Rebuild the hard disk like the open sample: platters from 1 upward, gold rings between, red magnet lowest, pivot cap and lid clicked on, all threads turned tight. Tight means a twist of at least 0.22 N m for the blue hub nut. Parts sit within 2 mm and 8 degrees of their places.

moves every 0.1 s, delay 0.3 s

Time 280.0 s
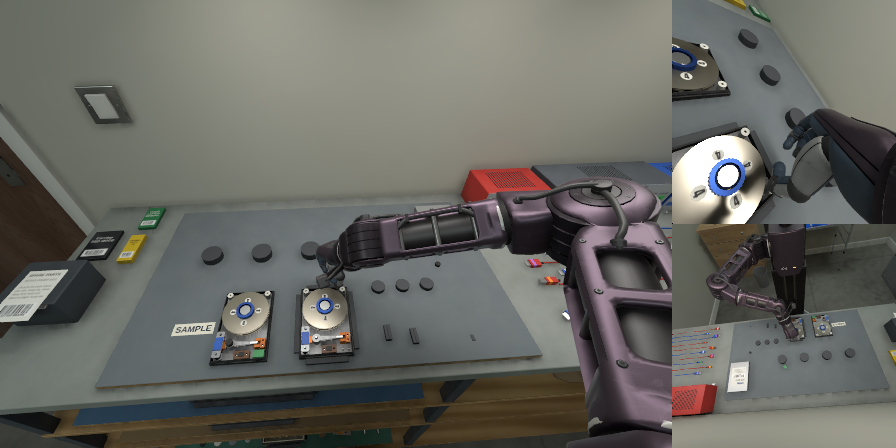C542 R497618339500600496453503588010t514523591i514555592m505537562r492534555l482533549e571551306

R511499531501532499500e478497507
R511500531501532499500e471490508
R512500531501532499500e465484508
R512499531502532499500e464487506
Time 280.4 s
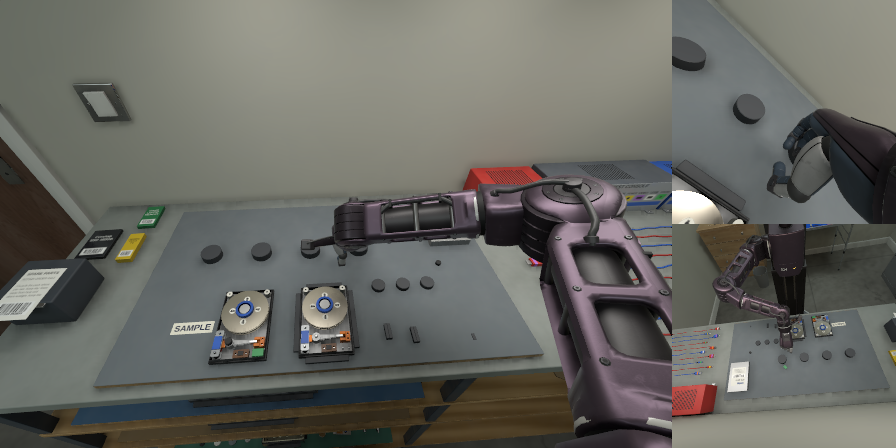C542 R503617353499600497500503600010t514523591i514555592m505537562r492534555l482533550e564552308

R511501529502530499500e462495505
R509507524501524499500e467508504
R505512516501516499500e476515502
R502510507501509499500
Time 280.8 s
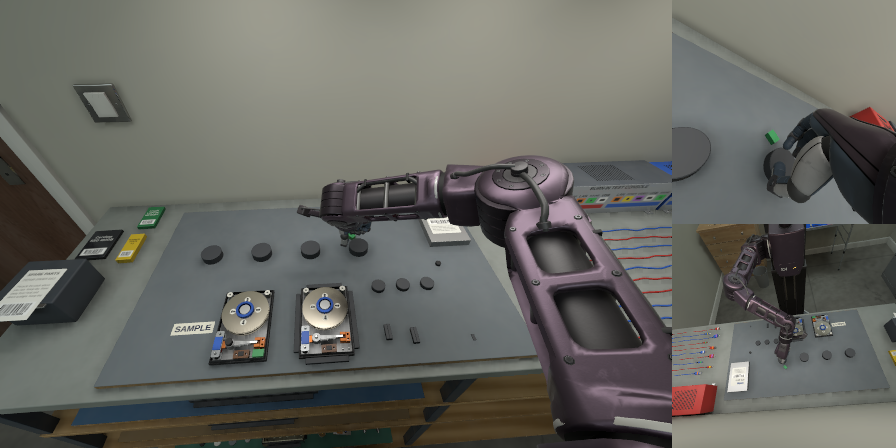C542 R509618367499600499547502588010t514523591i514555592m505537562r492534555l482533550e551548312

R500503501
hold
hold
R498504502500500500500
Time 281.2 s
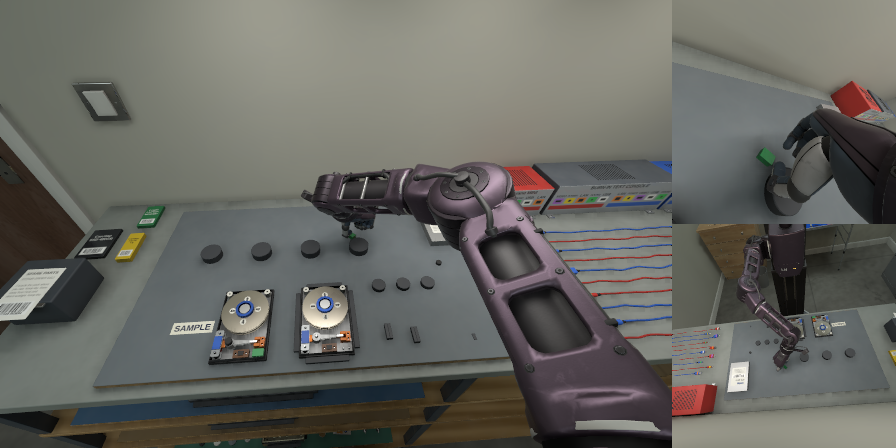C542 R512621375500600500569500572010t514523591i514555592m505537562r492534555l482533550e540551313

R497509504500501500500
R497510503
R498508501
R499506500
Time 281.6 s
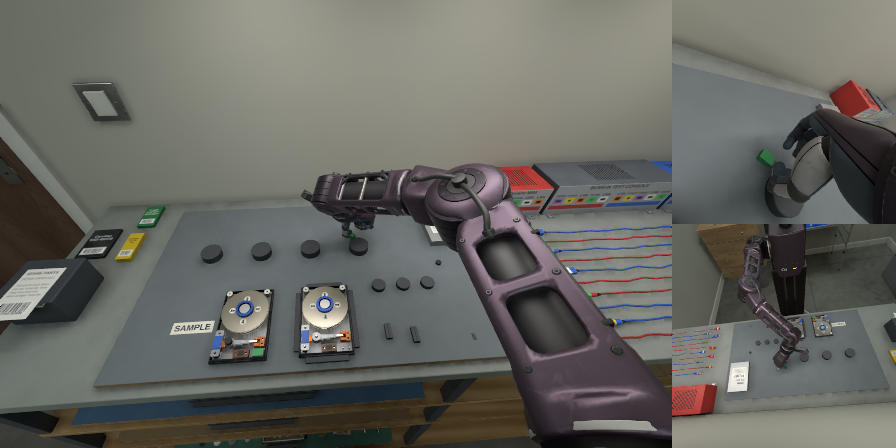C542 R511623376500600500569500572010t514523591i514555592m505537562r492534555l482533550e538553313

R499503499
R499501499
hold
hold
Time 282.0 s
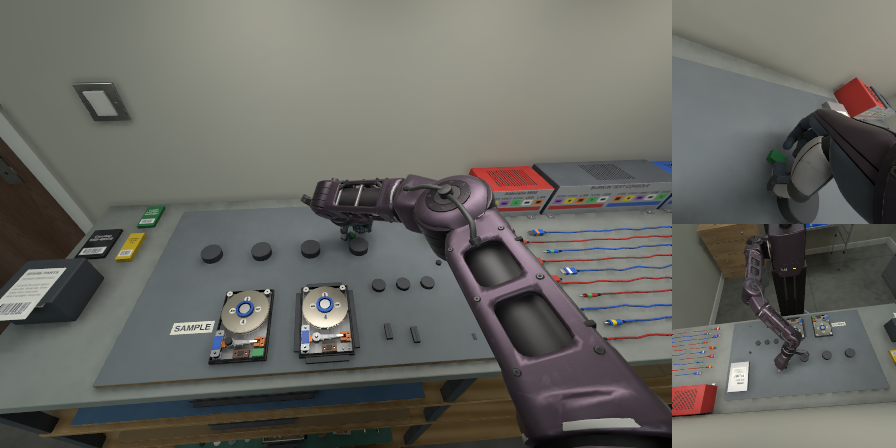C542 R511626377500600500570500572010t514523591i514555592m505537562r492534555l482533550e537556313

Rt501505500i501495500
hold
Rt500504500i500495500
Ri501494500
hold
